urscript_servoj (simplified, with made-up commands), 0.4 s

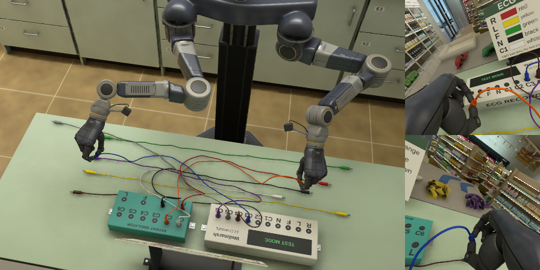R joints -19 83 84 93 -34 -71 -55, 598 -397 188, 32 5 -94, 89 -35 29, 1, tips 18 35 106, 18 58 108, 7 45 63, -10 43 56, -22 42 51. L joints 72 87 -92 106 53 -51 67, 553 295 159, 23 -19 -95, -95 -27 -18, 1, tips 18 -35 106, 19 -57 108, 7 -45 63, -10 -43 56, -22 -42 51. Torso joints 582. Base. Camera 1362 103 1427, -60 -10 -80, -18 98 1
right: servoj([-0.3374, 1.4438, 1.4586, 1.6260, -0.5971, -1.2412, -0.9608])
right: rq_move(251)
right: set_thumb([0.018, 0.035, 0.106])
right: set_index([0.018, 0.058, 0.108])
right: set_middle([0.007, 0.045, 0.063])
right: set_ring([-0.010, 0.043, 0.056])
right: set_little([-0.022, 0.042, 0.051])
left: servoj([1.2546, 1.5247, -1.6056, 1.8504, 0.9177, -0.8890, 1.1621])
left: rq_move(252)
left: set_thumb([0.018, -0.035, 0.106])
left: set_index([0.019, -0.057, 0.108])
left: set_middle([0.007, -0.045, 0.063])
left: set_ring([-0.010, -0.043, 0.056])
left: set_little([-0.022, -0.042, 0.051])
set_torso([0.582])
set_base([0.000, 0.000, 0.0000])

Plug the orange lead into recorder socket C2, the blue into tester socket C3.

right: servoj([-0.5304, 1.4728, 1.6035, 1.6800, -0.5417, -1.1771, -0.7650])
right: rq_move(255)
right: set_thumb([0.019, 0.045, 0.101])
right: set_index([0.020, 0.049, 0.103])
right: set_ring([-0.010, 0.043, 0.055])
right: set_little([-0.021, 0.042, 0.051])
left: servoj([1.1979, 1.3714, -1.5702, 1.7785, 0.9143, -0.7795, 1.2716])
left: rq_move(254)
left: set_thumb([0.019, -0.044, 0.101])
left: set_index([0.020, -0.049, 0.103])
left: set_middle([0.007, -0.044, 0.063])
left: set_little([-0.021, -0.041, 0.052])
set_base([0.000, 0.000, -0.0001])
